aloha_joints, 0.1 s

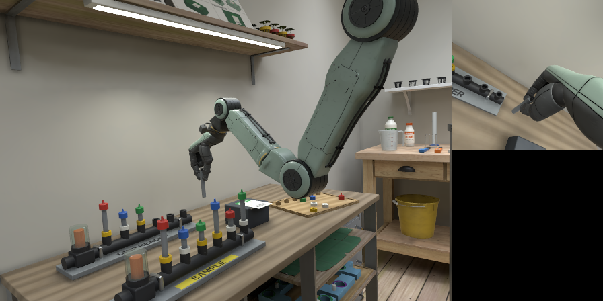R joints 25 24 107 1 -92 -2, 644 -241 186, 3 -2 -100, 92 -39 4, 0, tips 20 43 148, 21 69 150, 8 54 75, -13 52 67. Torso joints 655. Base. Camera 102 762 378, 40 -91 -10, -92 -40 -6
[0.440, 0.419, 1.872, 0.016, -1.606, -0.031, 0.00, 0.020, 0.043, 0.148, 0.021, 0.069, 0.150, 0.008, 0.054, 0.075, -0.013, 0.052, 0.067, 0.655, 0.000, 0.000, 0.000]

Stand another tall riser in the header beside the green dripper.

[0.346, 0.438, 1.843, -0.016, -1.590, 0.019, 0.00, 0.022, 0.059, 0.143, 0.024, 0.054, 0.144, 0.008, 0.054, 0.075, -0.013, 0.052, 0.067, 0.655, 0.000, 0.000, 0.000]
